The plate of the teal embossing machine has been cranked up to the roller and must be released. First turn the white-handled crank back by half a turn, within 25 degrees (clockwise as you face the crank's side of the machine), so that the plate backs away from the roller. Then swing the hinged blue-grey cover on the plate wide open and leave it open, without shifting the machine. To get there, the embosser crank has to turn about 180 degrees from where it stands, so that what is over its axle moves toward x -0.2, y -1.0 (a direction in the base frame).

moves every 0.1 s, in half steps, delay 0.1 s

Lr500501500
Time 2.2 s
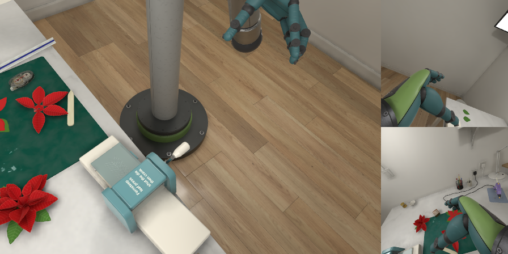C555 R404591408526562426404510475096t515488623i521606624m504606625r487607622l472604602e357596500 L534578349468548419408505539096t515512623i521394624m504394625r487393622l472396602e550634426

L495518497503502504500t500494501i500506501m500506500r500506500l500504502
L487548496507506508500t500489501i500511501m500512500r500512500l500509504
L479574494513510515500t500488501i500512501m500512500r500512500
L475588492519512521500t500487500i500512500m500512500r500512500e480532550
L473590491522514524500t500488500i500511500m500512500r500512500l501506503e480526546
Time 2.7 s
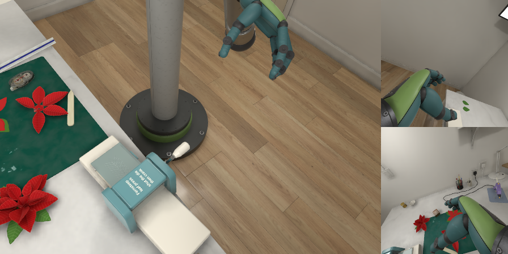C555 R404591408526562426404510475096t515488623i521606624m504606625r487607622l472604602e357596500 L530593348458552426411492545075t515498624i521408626m504407625r488407622l472404606e546640434

L475586492521514526500t500488500i500511500m500512500r500512500l501510503e478522540
L477582493521516526500t500488500i500511500m500512500r500512500l501512502
L478578491523516525500t500494500i500502500m500501500r500505500l500509501
L478576491523516525500t501483498i500508499m500503499r500504500l500507500
L478578491522516527500t500499500i500503500m500503500l500503500
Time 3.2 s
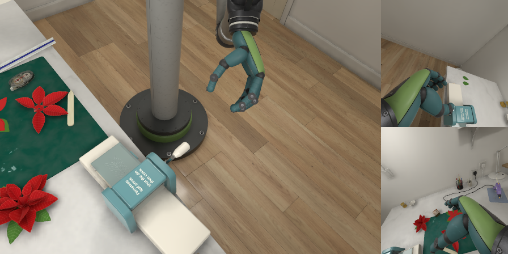C555 R404591408526562426404510475096t515488623i521606624m504606625r487607622l472604602e357596500 L522615346435552445424461552046t515482624i521421625m504419625r488421622l473418609e540645443

L479580492521514526500t500495499i500506499l500503500e488508519
L479586492523514525500t499506500i500499500
L481588493522514524500t500503500e513504518
L482590491518514522500e527502518
L490584493513512518500e517502515
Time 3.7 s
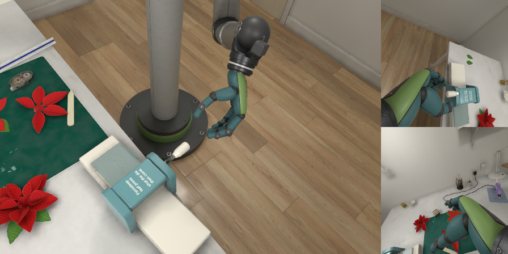C555 R404591408526562426404510475096t515488623i521606624m504606625r487607622l472604602e357596500 L516638345417544465444435551043t515482624i521424625m504424625r488423622l473421609e541646448

L493566496510508512500e504502511
L496540498506504505500
L498518499
L500504500
hold
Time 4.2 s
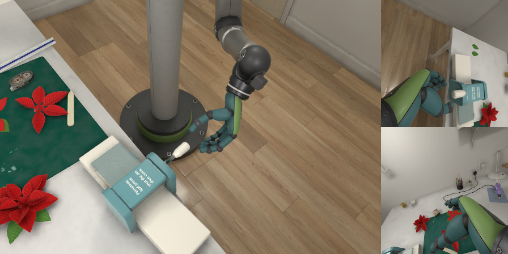C555 R404591408526562426404510475096t515488623i521606624m504606625r487607622l472604602e357596500 L515648345414541470450430550043t515482624i521424625m504424625r488423622l473421609e541646450

Lm500501500
L493500492t500496500i500504500m500505500r500505500l500505500
L483500480m500505500
L475500474i500504500m500505500r500505500l500505500
L471500472502498501500t500497500i500504500m500504500r500505500l500504500
L475500474t500497500i500504500
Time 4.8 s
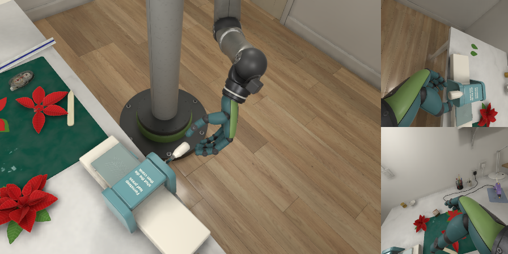C555 R404591408526562426404510475096t515488623i521606624m504606625r487607622l472604602e357596500 L511648340414541470450429550034t515478624i521428625m504429625r488428622l473427609e538645445

L478498478r500502500
L487500487t500497500m500502500
L496500496t500489498i500505499m500504499
Lt500499500i500501500m500501500
Lt500493498i500504499m500503499r500506500l500506500
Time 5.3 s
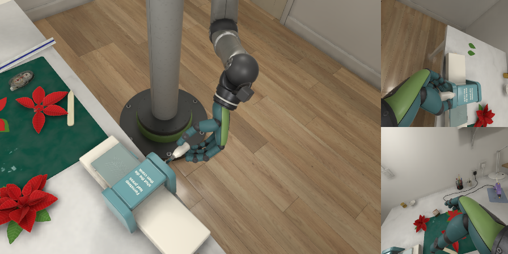C555 R404591408526562426404510475096t515488623i521606624m504606625r487607622l472604602e357596500 L507648336414541470449429549021t515471623i521434625m504434625r488431622l472429609e536645442

L500500500t499502501i500500501m500502500r500503500l500503500
Lt500499501i500503500m500504500r500505500l500505500
Li500502501
Lt500499500i500501500m499500500r500504500l500504500
Lt501487496i500506498m500503499r500503500l500503500
Lt502477491i500512495m500506497
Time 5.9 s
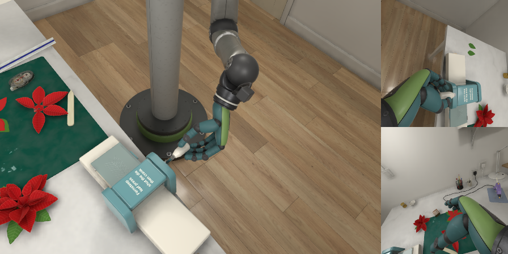C555 R404591408526562426404510475096t515488623i521606624m504606625r487607622l472604602e357596500 L507648336414541470449429549015t515467623i521438625m504436625r488439622l472437609e536645442

Lt502479491
L499500502499500497500t500492498i500503500m500507498r500503500l500503500
L491498509492500489500t499493498i499501501m501510497r500504499
L482494518484500483500t500490497m501507498e519508529
L475494523479500479500t499491497m501507498l500502500e531508537
